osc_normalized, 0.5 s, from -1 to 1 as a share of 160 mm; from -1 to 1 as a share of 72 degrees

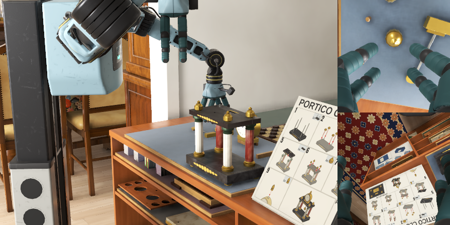R 268 -230 424, 0 0 -100, 0 100 0, 112, tips 19 -66 131, 19 66 131, -19 66 131, -19 -66 131. L 406 553 62, -1 0 -100, -71 -71 0, 37, tips 19 27 131, 19 -27 131, -19 -26 131, -19 26 131. Base. Camera 276 -1463 603, -2 97 -25, 100 1 -2

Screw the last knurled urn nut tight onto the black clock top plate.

[0.000, 0.000, 0.000, 0.000, 0.000, 0.000, -1.00, 0.000, 0.000, 0.000, 0.000, 0.000, 0.000, 0.000, 0.000, 0.000, 0.000, 0.000, 0.000, 0.010, 0.006, -0.080, -0.001, 0.000, -0.090, 0.34, 0.000, 0.000, 0.000, 0.000, 0.000, 0.000, 0.000, 0.000, 0.000, 0.000, 0.000, 0.000, 0.000, 0.000, 0.000]
